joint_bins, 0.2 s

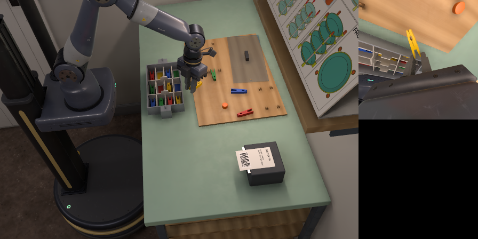R joints 5 38 86 -8 64 137, 494 -64 925, -13 -12 -99, 67 -74 0, 17. Torso joints 494. Base. Camera 458 -1029 1922, -1 63 -77, 99 -8 -8

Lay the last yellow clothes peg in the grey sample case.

114 120 142 119 127 121 36 128 128 128 128
